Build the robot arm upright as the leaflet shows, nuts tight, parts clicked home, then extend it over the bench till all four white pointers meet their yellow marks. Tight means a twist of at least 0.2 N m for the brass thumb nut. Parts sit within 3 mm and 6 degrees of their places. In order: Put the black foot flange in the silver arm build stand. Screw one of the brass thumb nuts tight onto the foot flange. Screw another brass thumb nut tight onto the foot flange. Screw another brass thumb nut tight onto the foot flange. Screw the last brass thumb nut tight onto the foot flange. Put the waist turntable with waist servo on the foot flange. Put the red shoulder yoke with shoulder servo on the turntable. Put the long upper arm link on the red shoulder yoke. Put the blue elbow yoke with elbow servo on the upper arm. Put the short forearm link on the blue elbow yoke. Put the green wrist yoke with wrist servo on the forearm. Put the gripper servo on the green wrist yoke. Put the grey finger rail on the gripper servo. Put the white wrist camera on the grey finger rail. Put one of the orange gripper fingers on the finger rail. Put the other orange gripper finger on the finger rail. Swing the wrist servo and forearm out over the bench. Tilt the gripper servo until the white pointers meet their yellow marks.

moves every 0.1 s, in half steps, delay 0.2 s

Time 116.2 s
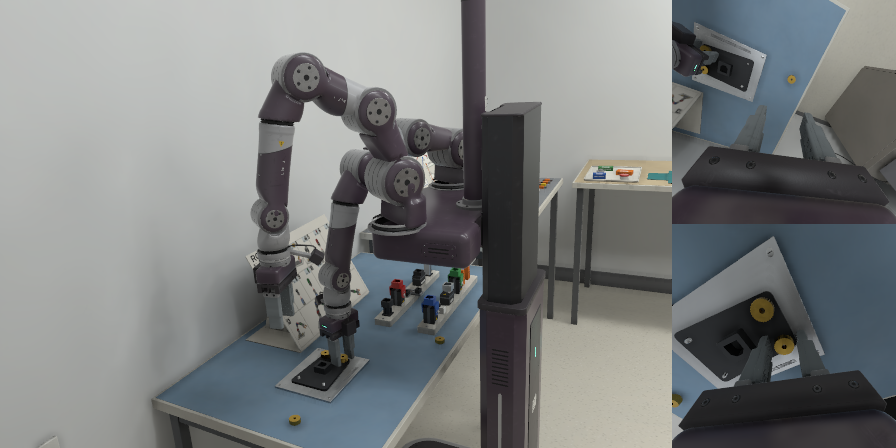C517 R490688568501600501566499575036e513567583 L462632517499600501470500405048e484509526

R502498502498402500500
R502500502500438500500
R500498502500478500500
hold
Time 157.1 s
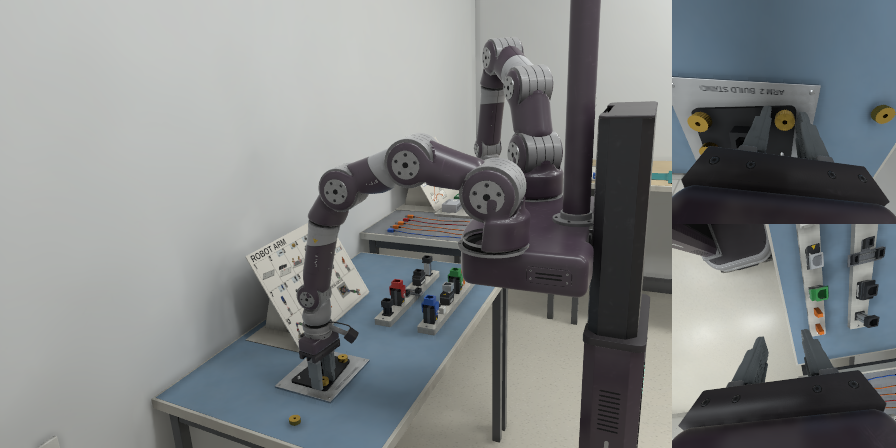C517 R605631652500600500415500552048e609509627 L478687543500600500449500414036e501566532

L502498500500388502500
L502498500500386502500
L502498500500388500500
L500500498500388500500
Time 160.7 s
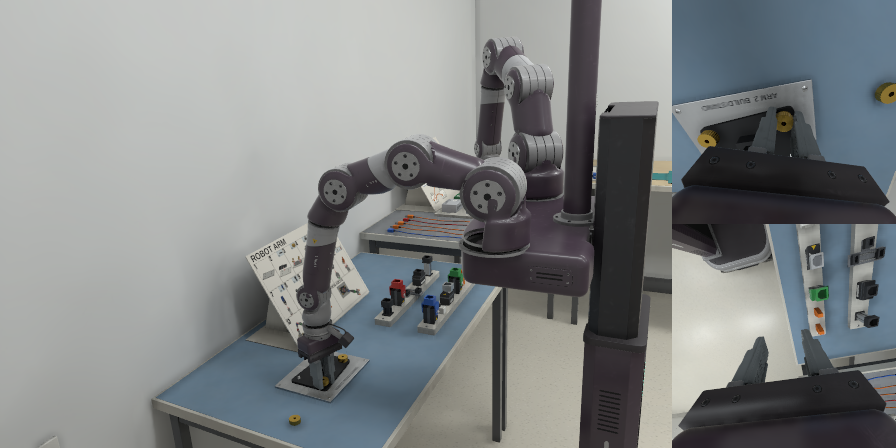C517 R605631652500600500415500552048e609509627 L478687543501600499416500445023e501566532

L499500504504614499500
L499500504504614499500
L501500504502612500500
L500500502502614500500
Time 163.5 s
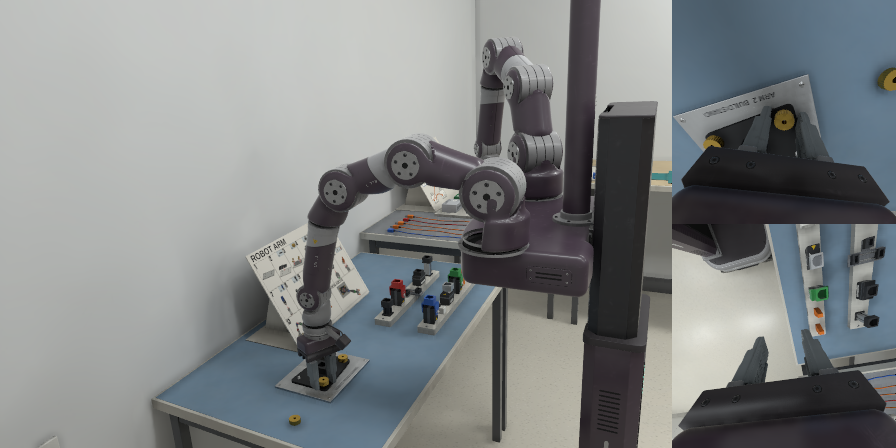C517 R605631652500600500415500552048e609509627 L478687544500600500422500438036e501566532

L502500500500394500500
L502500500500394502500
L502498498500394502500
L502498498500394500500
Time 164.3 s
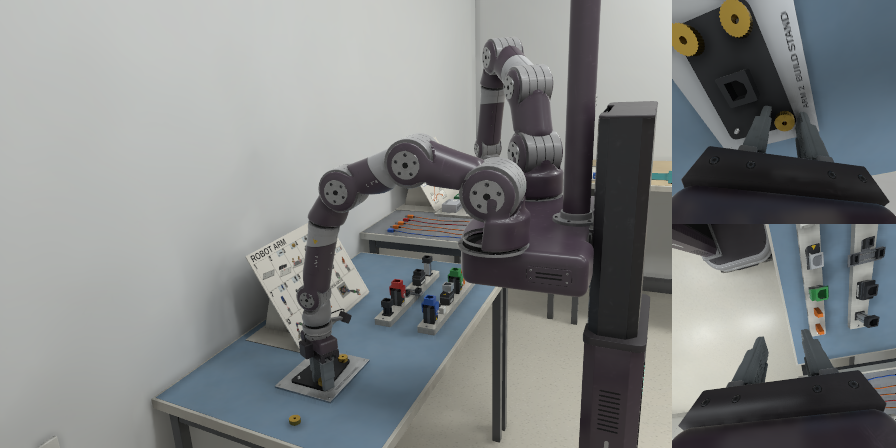C517 R605631652500600500415500552048e609509627 L478687543500600500562500422036e501566532

L502498498498394502500
L502498498498394502500
L500500500500392500500
L500500500500402500500
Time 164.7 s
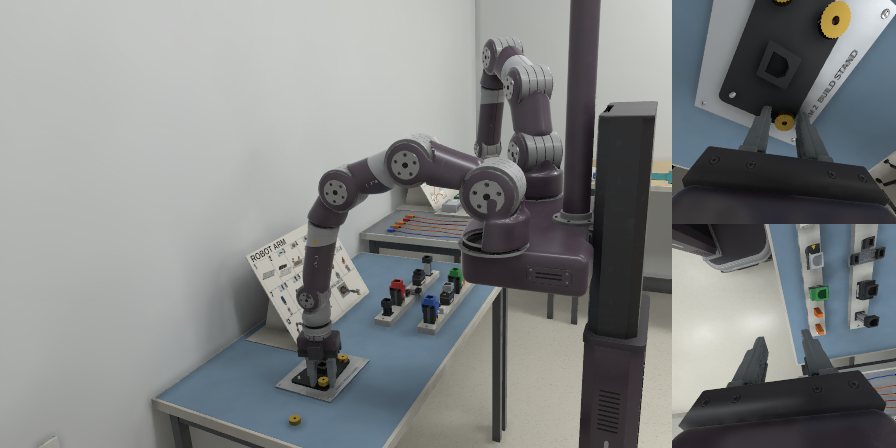C517 R605631652500600500415500552048e609509627 L478687543500600500599500488036e501566532

L502498498500438500500
hold
L500498498500498500500
hold
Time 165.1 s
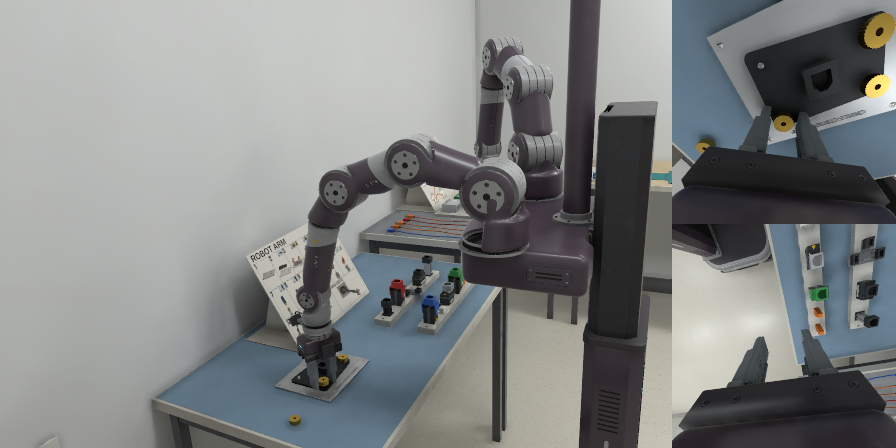C517 R605631652500600500415500552048e609509627 L478687543500600500585500552036e501566532

hold
L502498500500544500471
L502498500500588500500
L500498498502606500500
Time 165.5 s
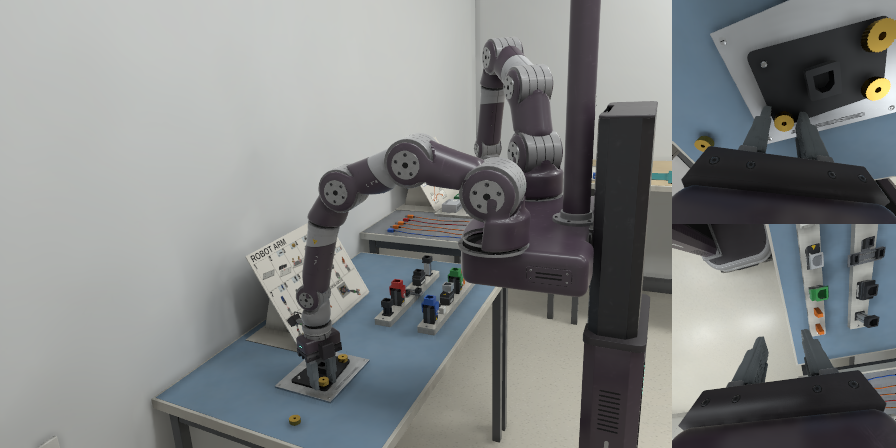C517 R605631652500600500415500552048e609509627 L478687543500600500585500553036e501566532

L500498498502608500500
L500498498502608500500
L500498498502606500500
L500498498502604500500
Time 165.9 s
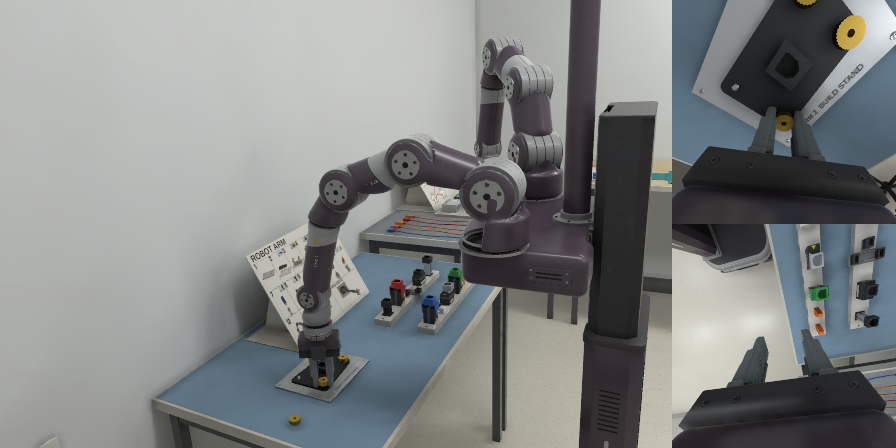C517 R605631652500600500415500552048e609509627 L478687543500600500599500485024e502566532

L498498498500606500500
L498498498500606500500
L498498500502606500500
L498498500502606500500
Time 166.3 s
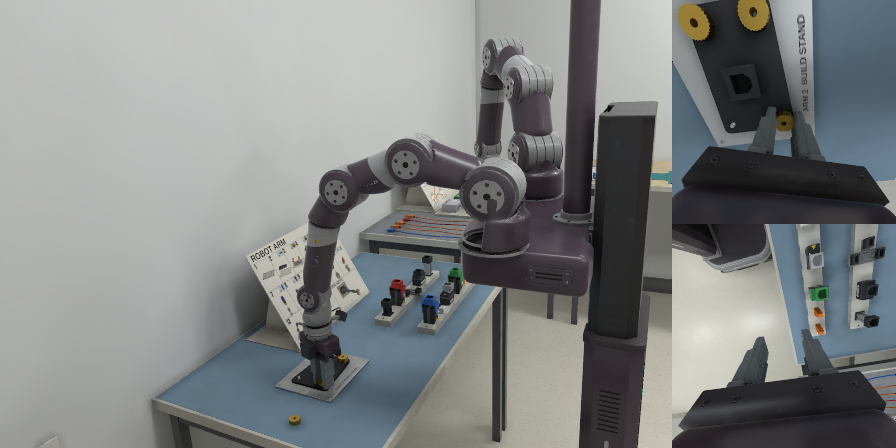C517 R605631652500600500415500552048e609509627 L478687543500600500559500419024e502566532

L498498500502606500500
L498498500502606500500
L498498500502606500500
L498498500502606500500
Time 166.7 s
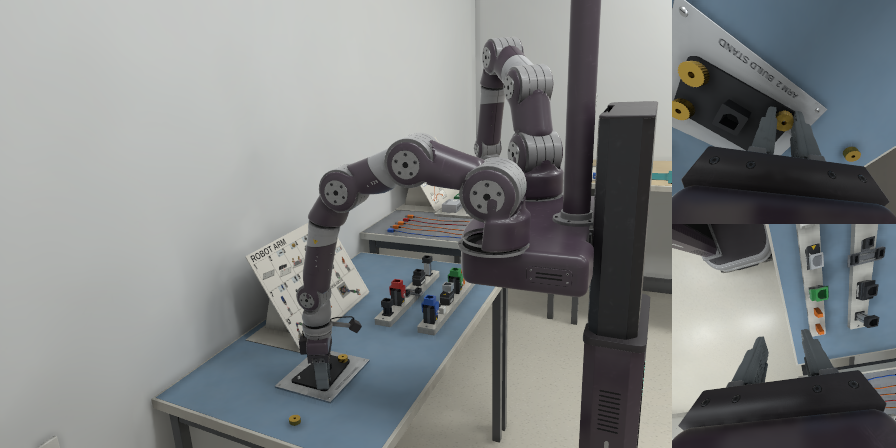C517 R605631652500600500415500552048e609509627 L478687543501600500484500401023e502566532

L498498500502606500500e494498503
L498498502502608500500
L498498502502606500500
L500498502502606500500
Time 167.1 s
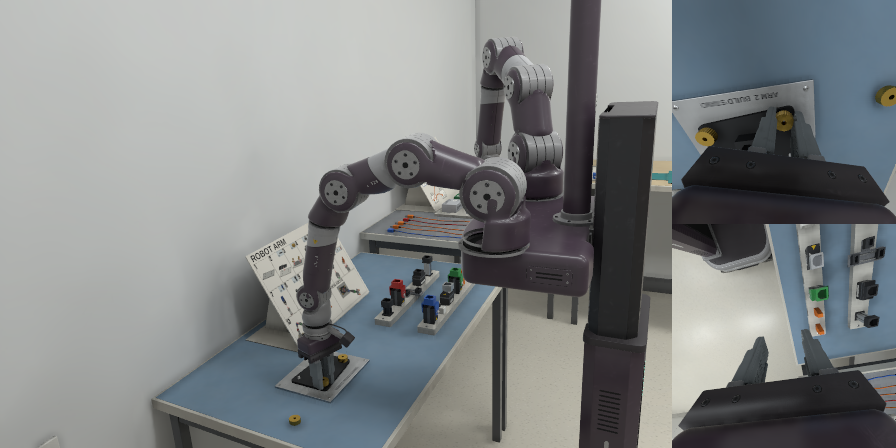C517 R605631652500600500415500552048e609509628 L478687543500600499418500442023e501566532

L500498502502608500500
L500498502502606500500
L500498502502608500500
L500498502502606498500
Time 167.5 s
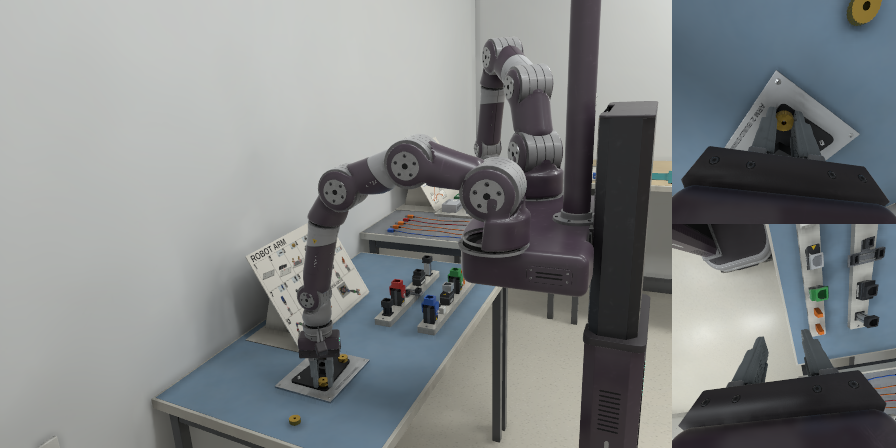C517 R605631652500600500415500552048e609509628 L478687543500600499400500507023e501566532

L500498502502600498500
L500498502502562500500
hold
L500498502502504500500
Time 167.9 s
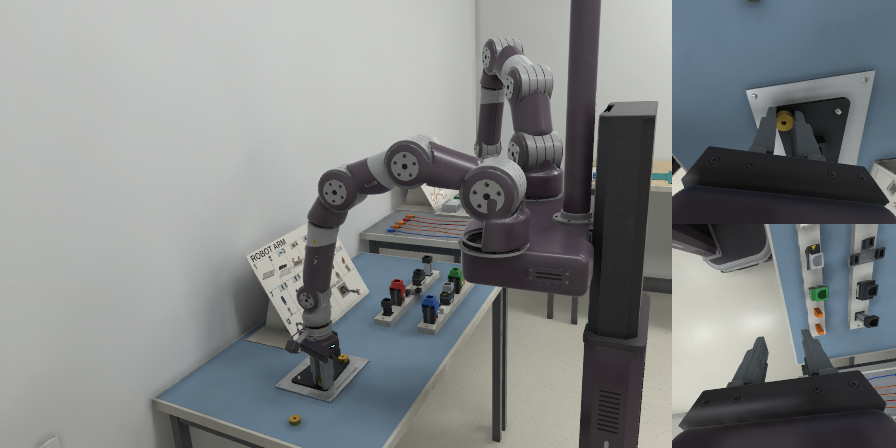C517 R605631652500600500415500552048e609509628 L478687543500600500441500581023e501566532

hold
hold
L500498502500512500500
L500498502502524500500
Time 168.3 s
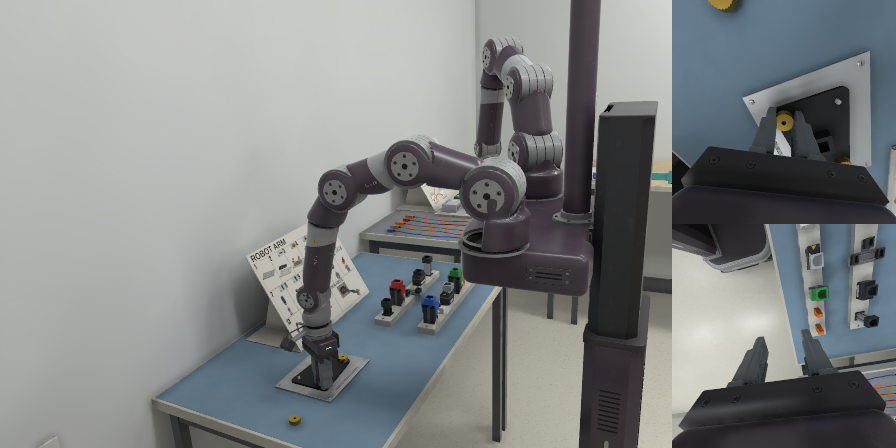C517 R605631652500600500415500552048e609509628 L478687543500600500451500587023e501566532

L500498502502518500500
hold
hold
L500498502500512500500
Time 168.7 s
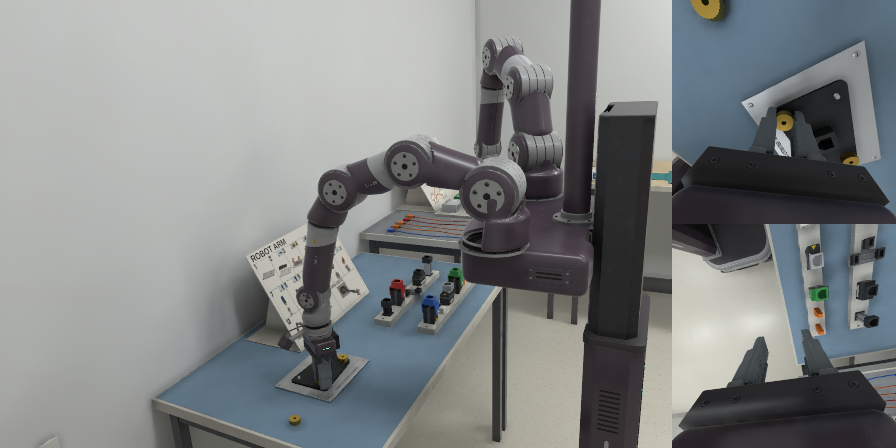C517 R605631652500600500415500552048e609509628 L478687543500600500461500592023e501566532

L500498502500524500500
L500498502502518500500
hold
hold
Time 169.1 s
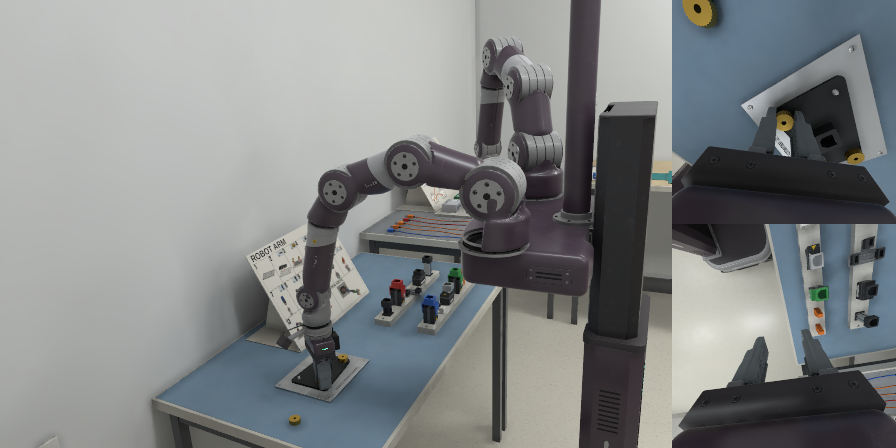C517 R605631652500600500415500552048e609509628 L478687543500600500470500595023e501566532

hold
L500498500500512502500
L500498500500524502500
L500498502502518500500
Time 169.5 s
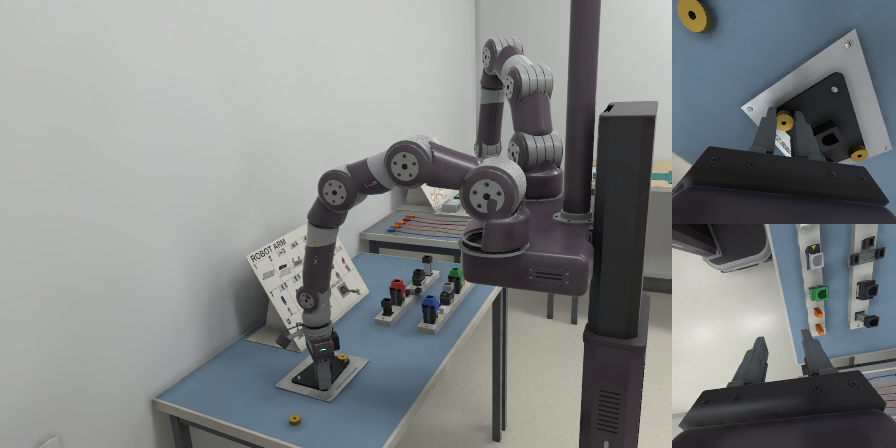C517 R605631652500600500415500552048e609509628 L478687543500600500474500596023e501566532

L500498502502506500500
hold
hold
L500498500500512500500
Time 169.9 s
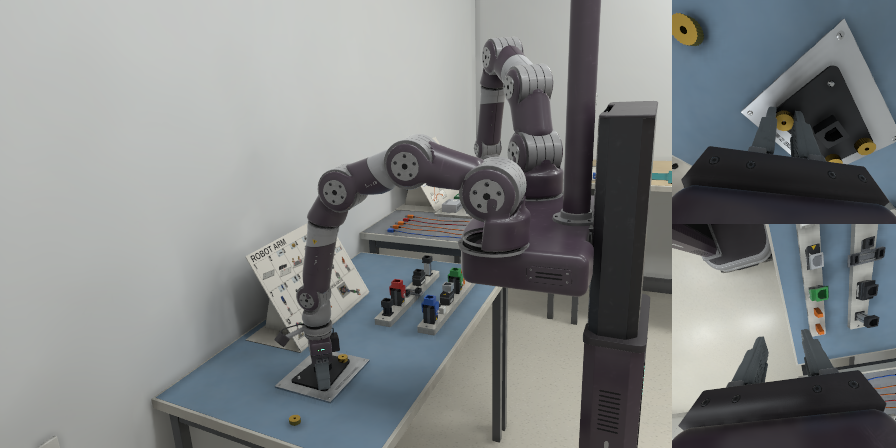C517 R605631652500600500415500552048e609509628 L478687543500600500485500599023e501566532

L500498500500524500500
L500498500500518500500
hold
hold
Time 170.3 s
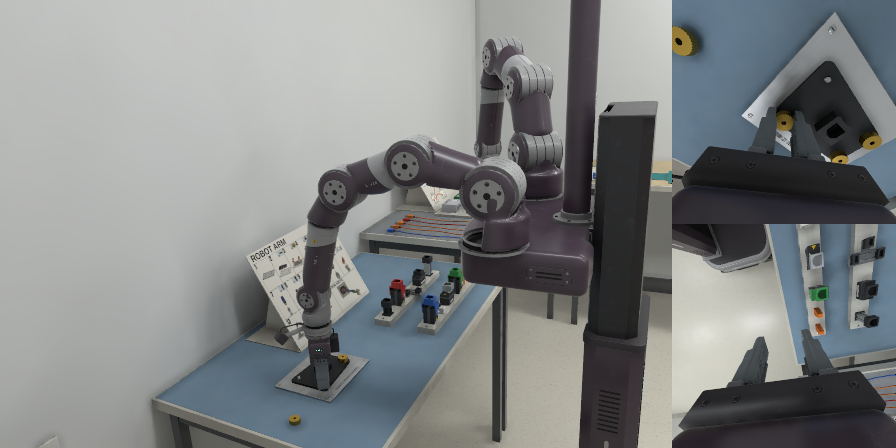C517 R605631652500600500415500552048e609509628 L478687543500600500495500600023e501566532

L500498500502514500500
L500498500502524500500
L500498500500518500500
hold
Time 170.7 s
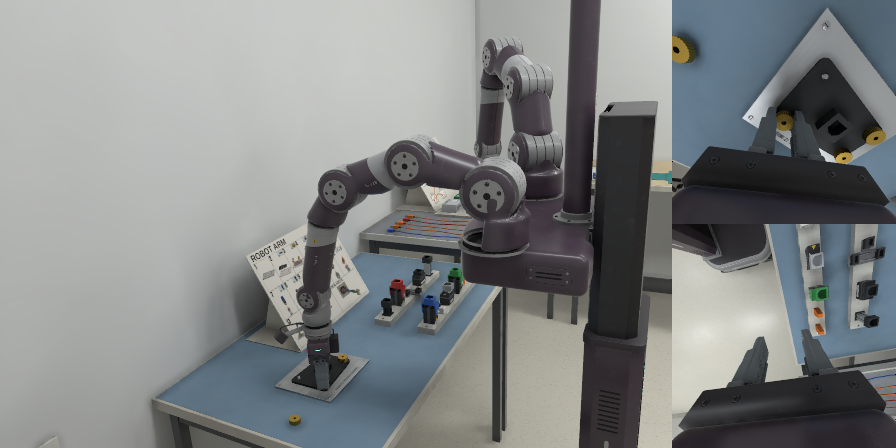C517 R605631652500600500415500552048e609509628 L478687543500600500503500600023e501566532

hold
L500498500502514500500
L500498500502524500500
L500498500500518500500
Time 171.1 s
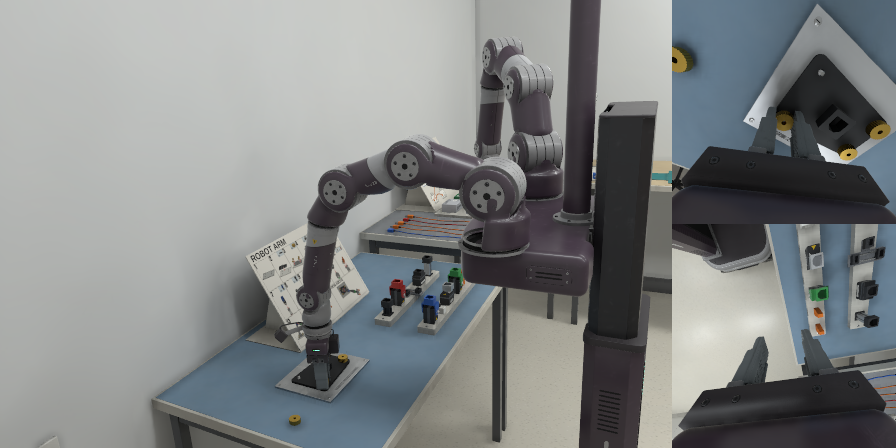C517 R605631652500600500415500552048e609509628 L478687543500600500510500600023e501566532

hold
hold
hold
L500498500500456502513
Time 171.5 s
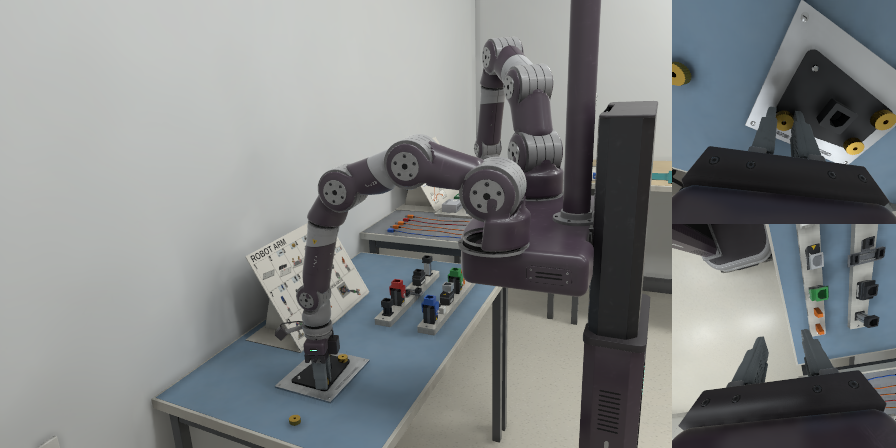C517 R605631652500600500415500552048e609509628 L478687543500600500521500598023e501566532

L500498500500412502500
L502498500500396500500
L502498498500394500500
L502498498500396500500
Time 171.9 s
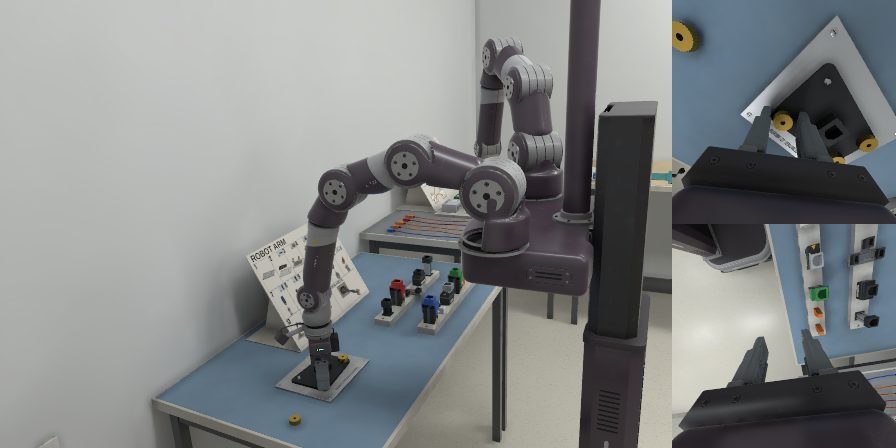C517 R605631652500600500415500552048e609509628 L478687544500600500480500598036e501566532

L502498498500396500500
L502498500500394500500
L502500500498394500500
L500500498498394500500
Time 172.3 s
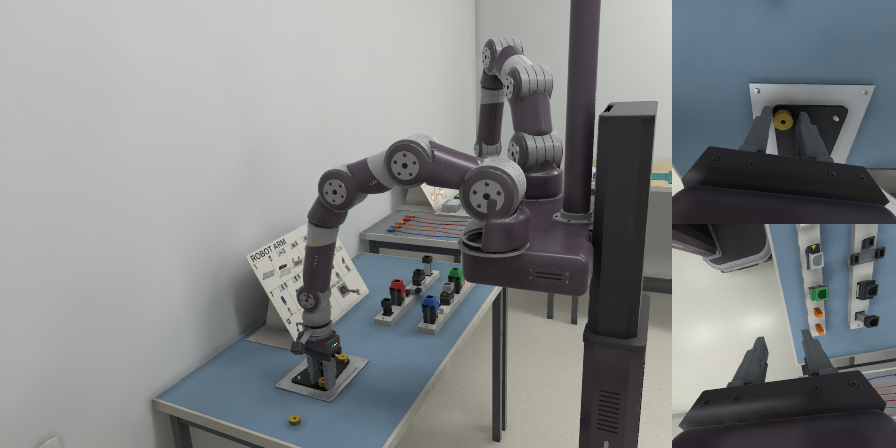C517 R605631652500600500415500552048e609509628 L478687543500600500423500563036e501566532

L500498498500396500500
L502498498500396500500
L502498498500396500500
L502498500500394500500
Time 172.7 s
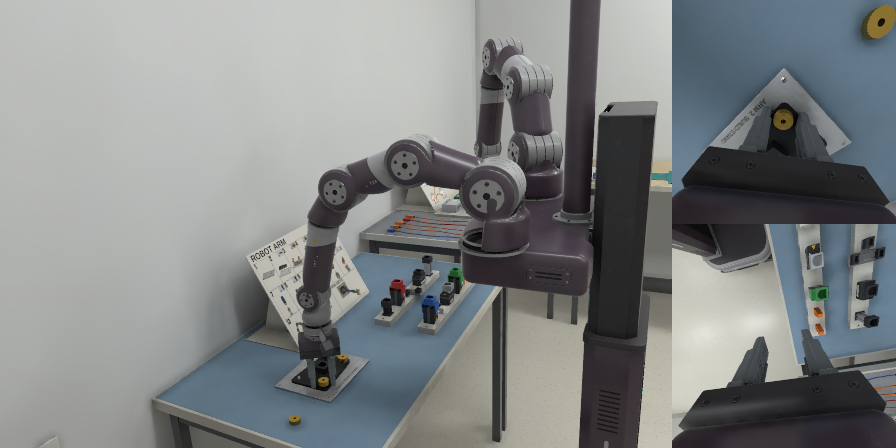C517 R605631652500600500415500552048e609509628 L478687543500600500402500481036e501566532

L502498500500394500500
L502500498500394500500
L500500498498396500500
L500498498498394500500
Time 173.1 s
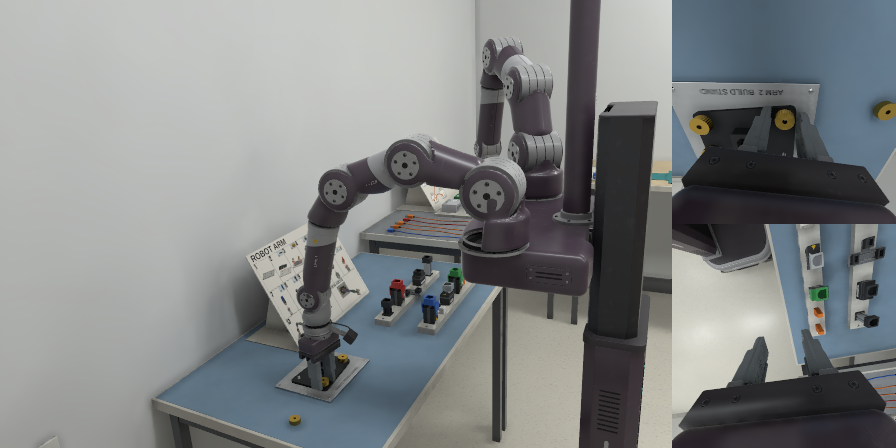C517 R605631652500600500415500552048e609509628 L478687544500600500444500417036e501566532

L502498500500394500500
L502498498500394502500
L500498498500394502500
L502498500500394500500
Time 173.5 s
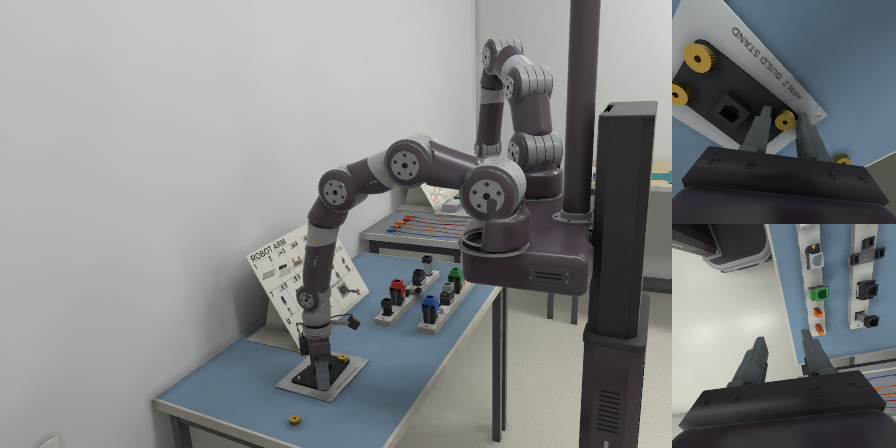C517 R605631652500600500415500552048e609509628 L478687544500600500519500402036e501566532

L502498500500394500500
L502500498500394500500
L500500498500394500500
L500498498500396500500
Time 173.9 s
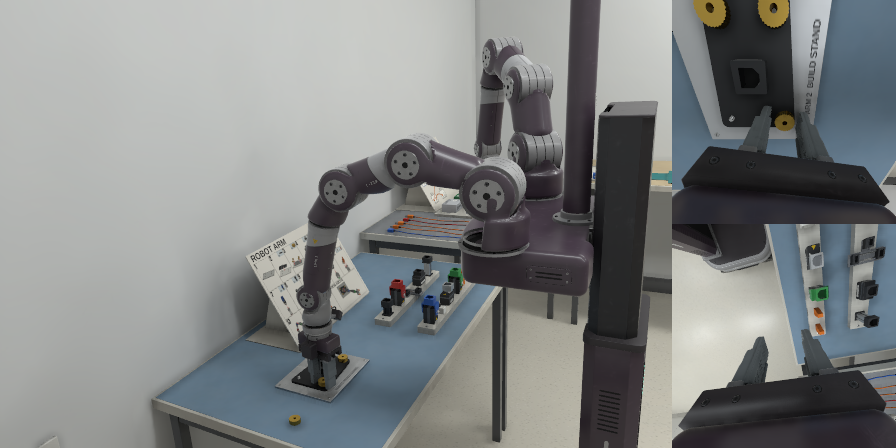C517 R605631652500600500415500552048e609509628 L478687544500600500583500444036e501566532

L502498500498396500500
L502498500498394500500
L500498500500402502500
L500498498500438502500
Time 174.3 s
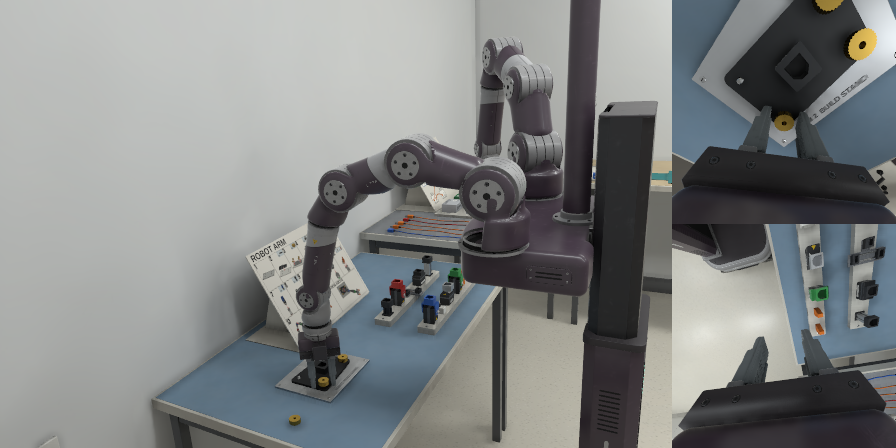C517 R605631652500600500415500552048e609509628 L478687544501600500598499518036e501566532

L502498498500478500500
hold
hold
L500500498500544500471
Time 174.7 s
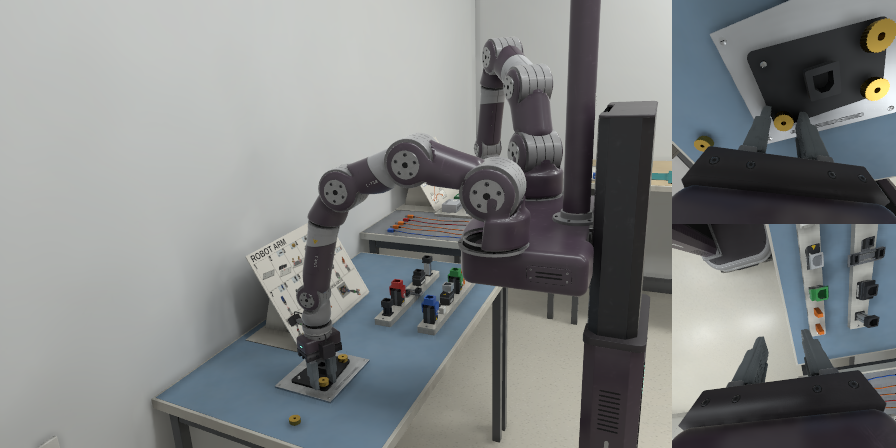C517 R605631652500600500415500552048e609509628 L478687544500600500585500553036e501566532

L500500498500588500500
L502498498502606500500
L500498498502606500500
L500498498500608500500
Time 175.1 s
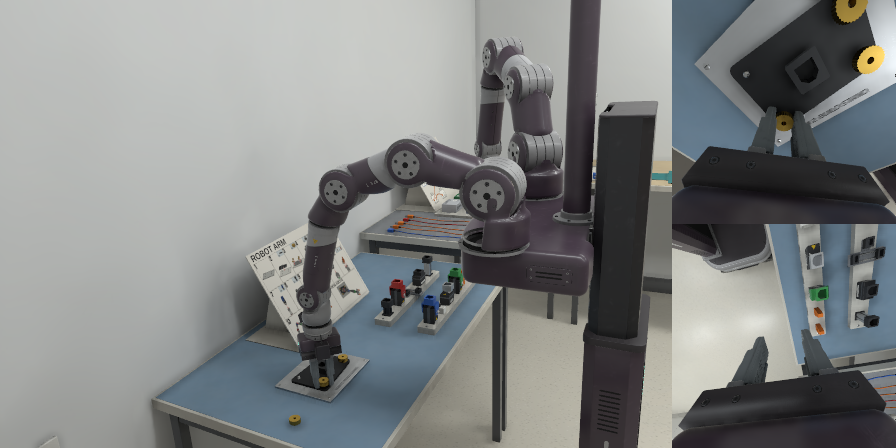C517 R605631652500600500415500552048e609509628 L478687544500600500599500515024e501566532

L500498498500608500500
L500498498502608500500
L498498498502608500500
L498498500500608500500
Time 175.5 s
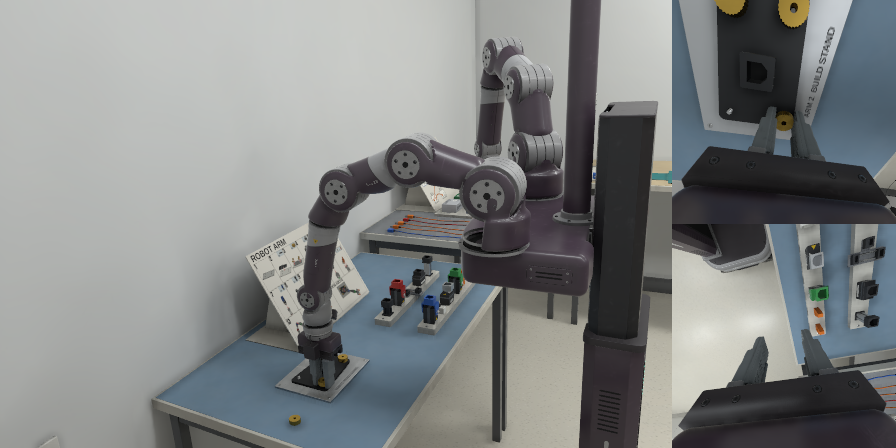C517 R605631652500600500415500552048e609509628 L478687543500600500581500441024e502566532

L500498500500608500500
L500498500502608500500
L498498500502606500500
L500498500500608500500
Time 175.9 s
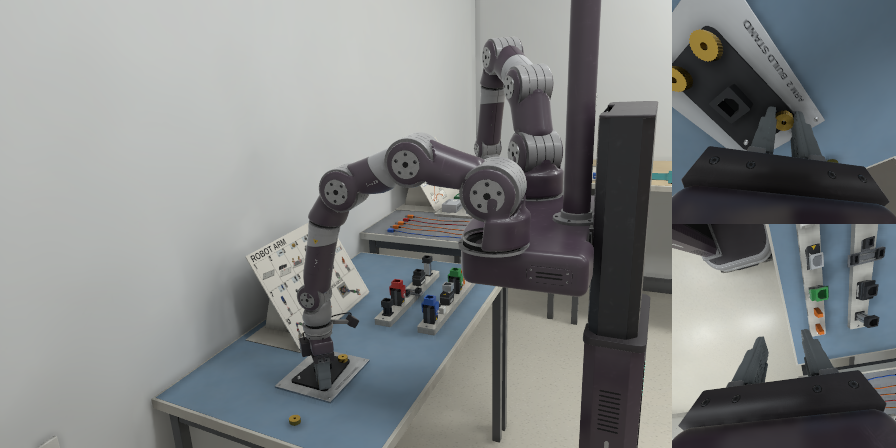C517 R605631652500600500415500552048e609509628 L478687543500600500514500401025e502566532

L500498500500608500500
L502498500502610500500
L502498500502608500500
L502500500500608500500
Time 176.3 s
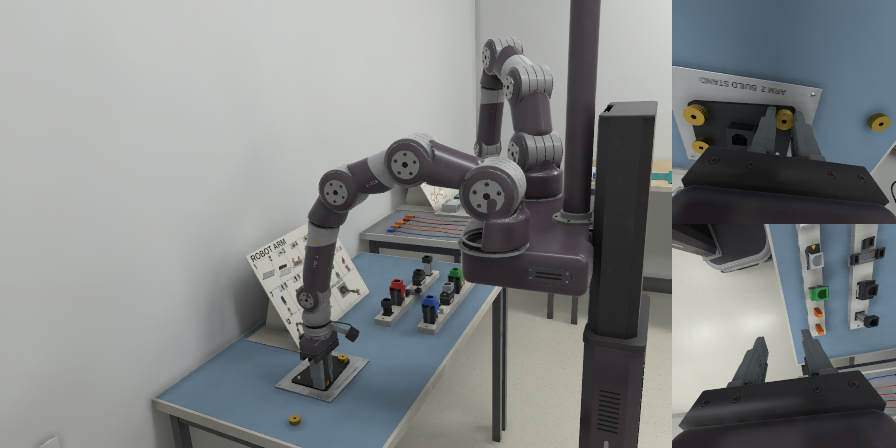C517 R605631652500600500415500552048e609509628 L478687543500600500448500415024e501566532

L502500500500608500500
L502500498500608500500
L500498498502606500500
L500498498502608500500
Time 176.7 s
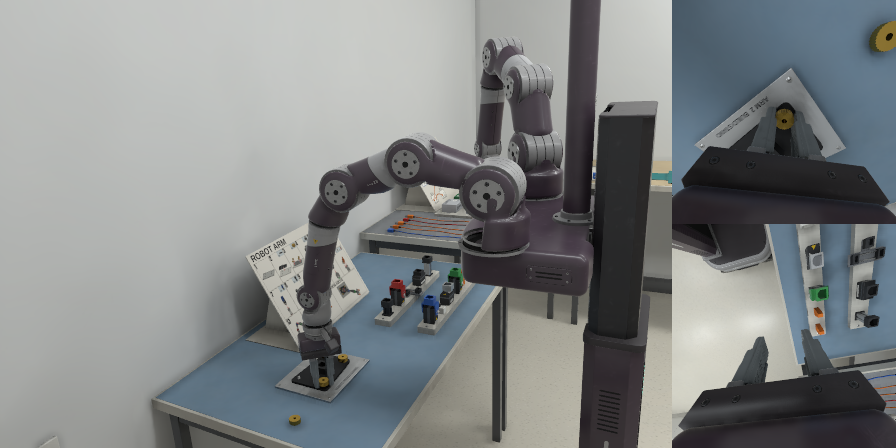C517 R605631652500600500415500552048e609509628 L478687544500600500401500488025e502566532

L500498498500608500500
L498498498500606500500
L498498500502600500500
L498498500502564500500
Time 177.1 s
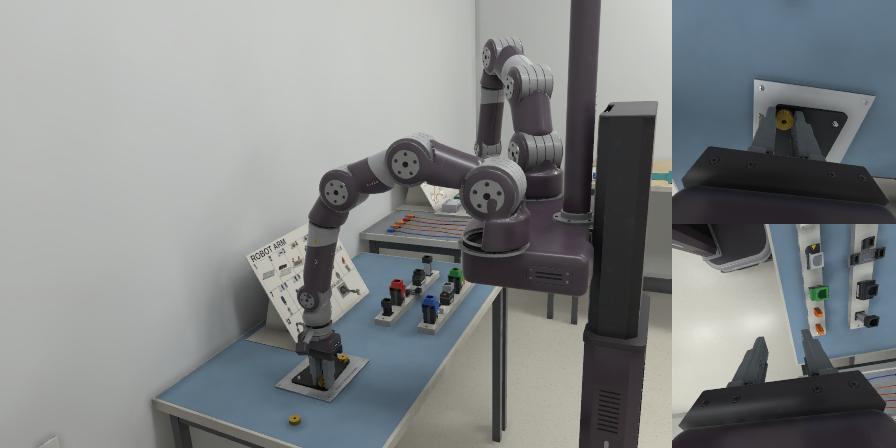C517 R605631652500600500415500552048e609509628 L478687543500600500421500561025e502566532

L498498500500524502500
hold
hold
L498498500502514500500
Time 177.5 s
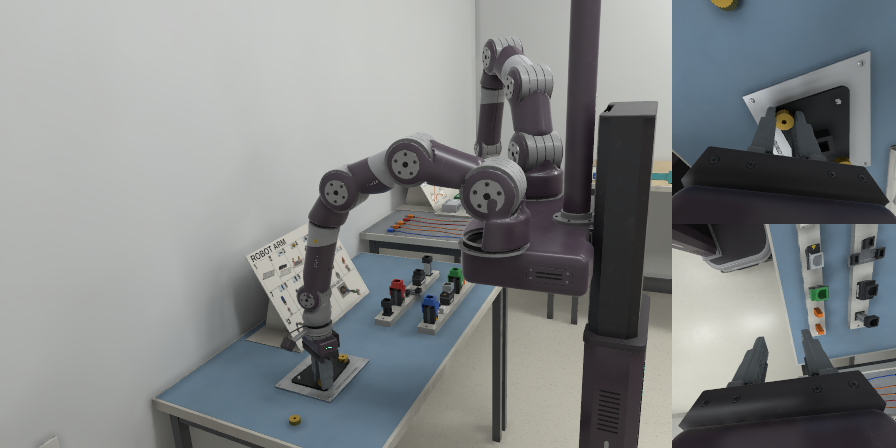C517 R605631652500600500415500552048e609509628 L478687543500600500450500587025e502566532

L498498500502524500500
L498498500500518500500
hold
hold
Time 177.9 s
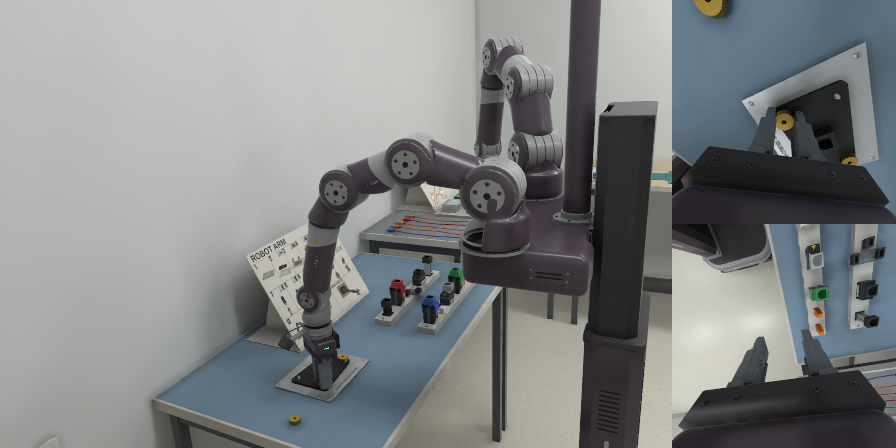C517 R605631652500600500415500552048e609509628 L478687543501600500458500591025e502566532

L498498500502512502500
L498498500502524502500
L500498500500518500500
hold
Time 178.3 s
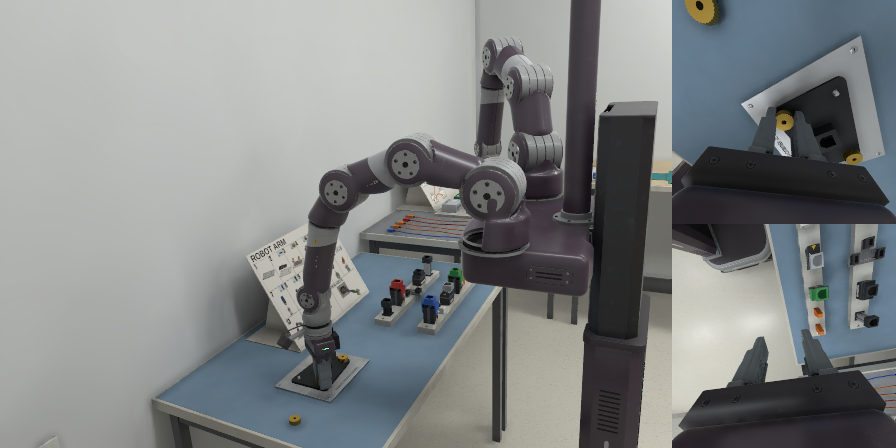C517 R605631652500600500415500552048e609509628 L478687543500600500467500595024e502566532

hold
L500498500500500500525
hold
hold
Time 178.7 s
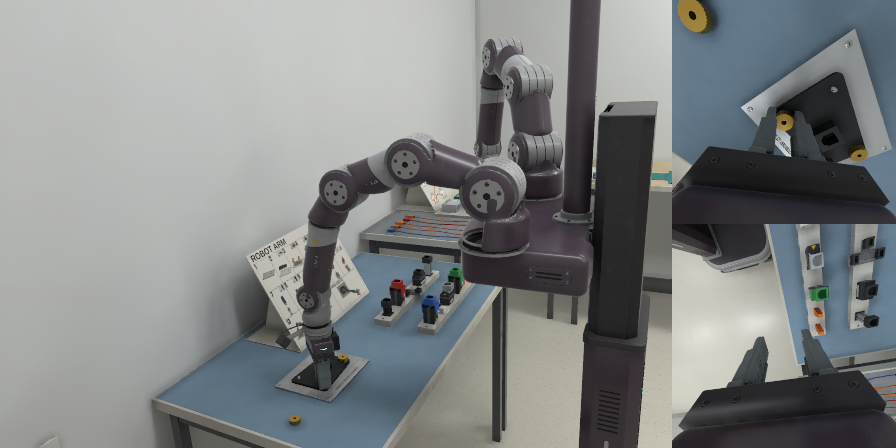C517 R605631652500600500415500552048e609509628 L478687543500600500473500596023e502566532

hold
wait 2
L502496500
L500486500
L500474498500498500500
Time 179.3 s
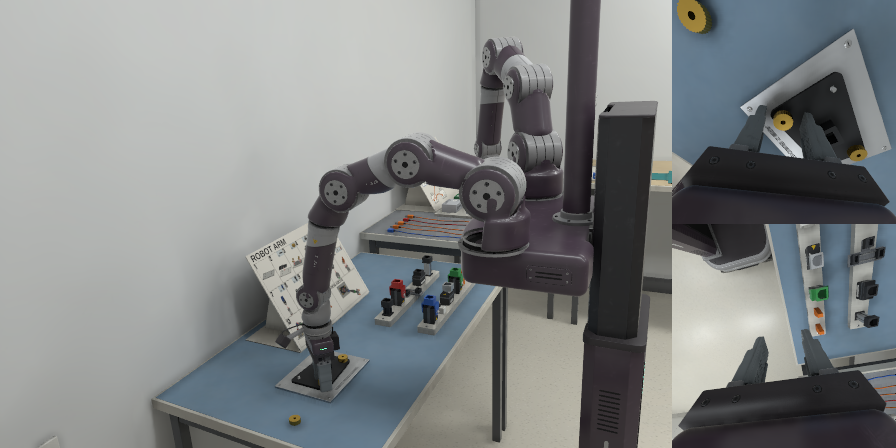C517 R605631652500600500415500552048e609509628 L478687543500600500473500596048e502566532

L499472494500488500500
L498476488500472500500
L492480477500446500500
L485484466500424500500
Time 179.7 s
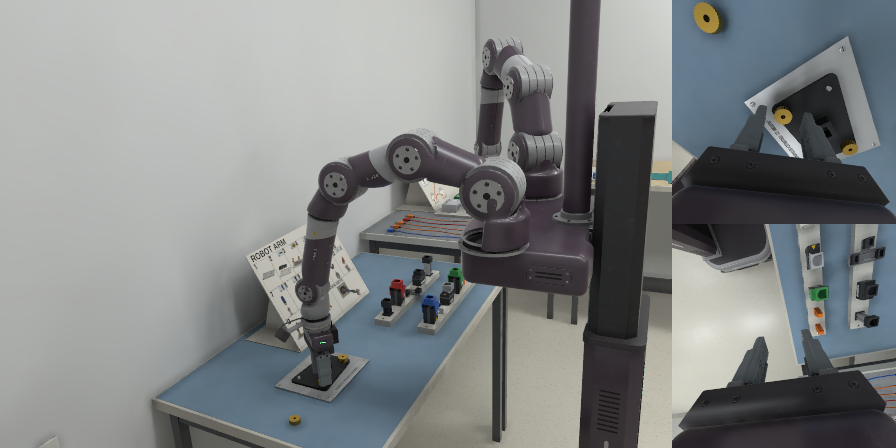C517 R605631652500600500415500552048e609509628 L478683543500600500466500594048e502562532

L482484459500408500500
L481484457500402500500
L481484455498400500500
L481486457498402500500
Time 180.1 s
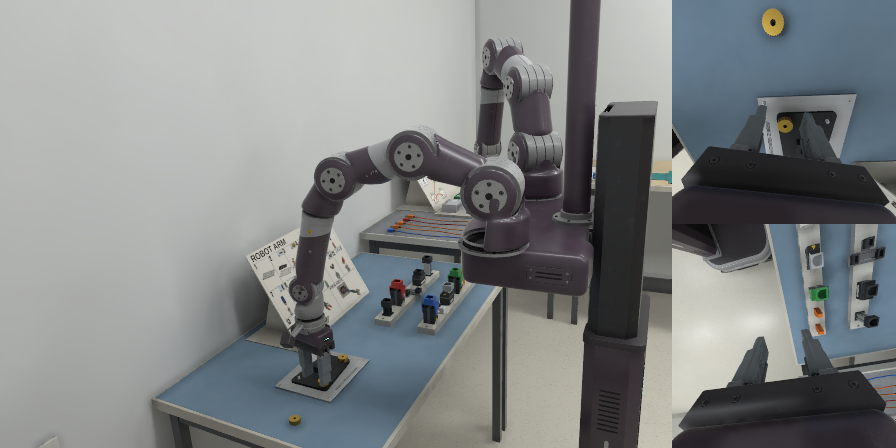C517 R605631652500600500415500552048e609509628 L474679536500600501420500560048e500559527

L479486457498400500500
L481488457498400500500
L481488455500400500500
L481488455500400500500
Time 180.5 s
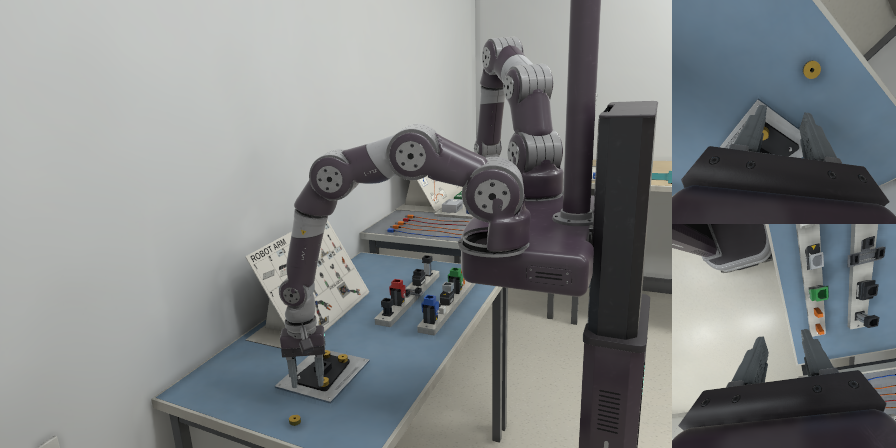C517 R605631652500600500415500552048e609509628 L470676527500600500400500490048e498556520

L479486457498400500500
L481488457498404500500
L485492462500416500500
L488496470500434500500
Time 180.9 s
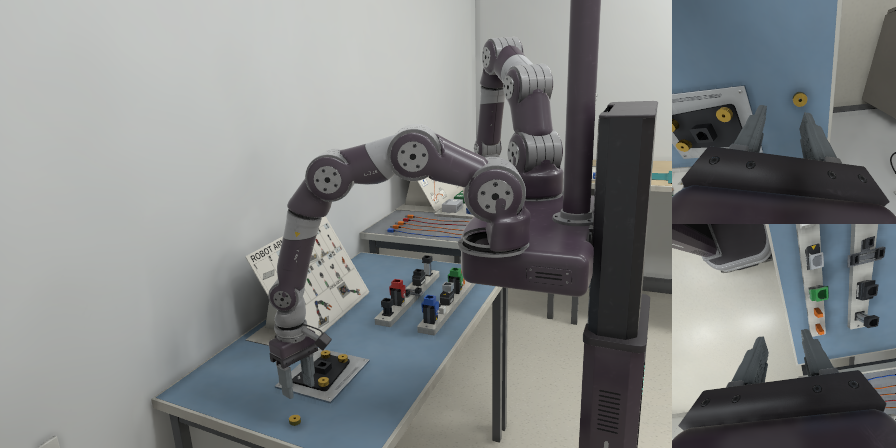C517 R605631652500600500415500552048e609509628 L466674518500600500427500432048e496555513

L493504483498460500500
L497512494498484500500
L502510498500496500500
hold
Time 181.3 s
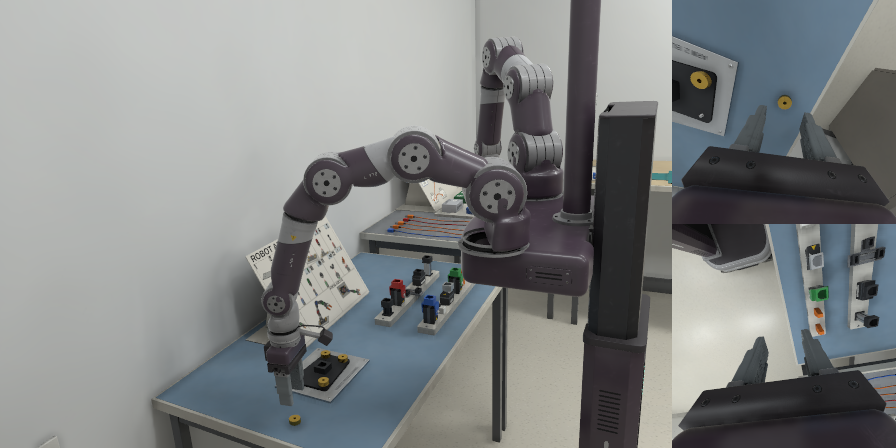C517 R605631652500600500415500552048e609509628 L463674512500600500469500405048e495555508

hold
hold
hold
Re502504487 L500512500
L500528500
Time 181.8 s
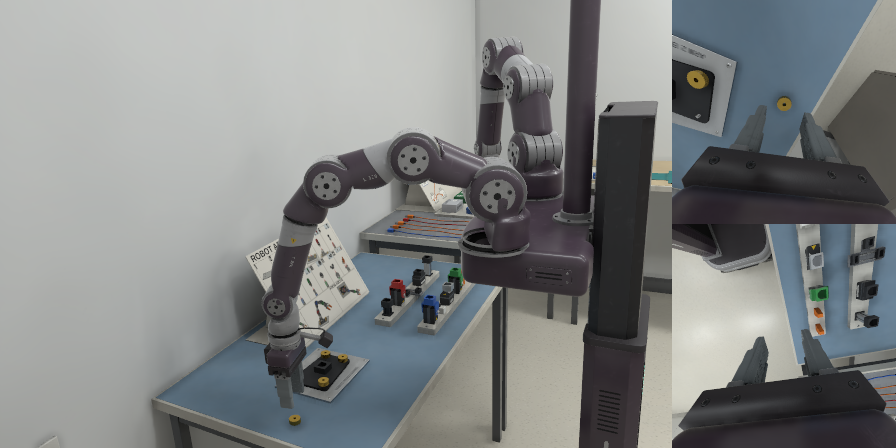C517 R605631652500600500415500552048e609509628 L463675512500600500469500405048e495557508

L500548498
L498560498
L502556498
L502538498
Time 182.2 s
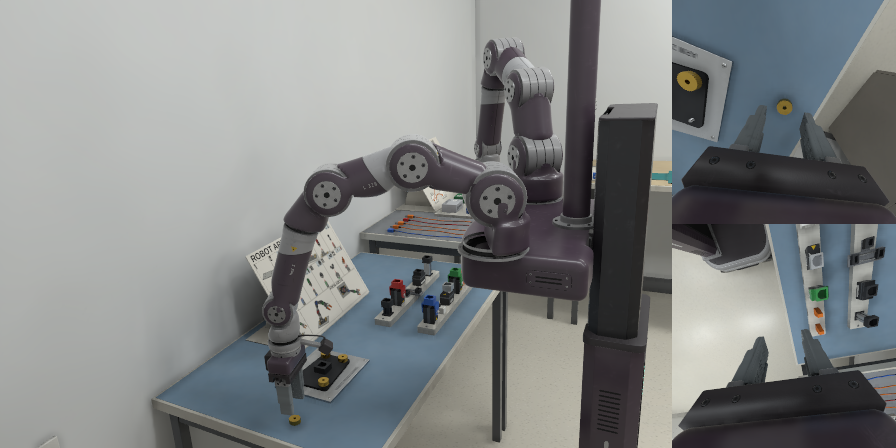C517 R605631652500600500415500552048e609509626 L463681512500600500469500405048e494563508

L502518498
hold
hold
hold
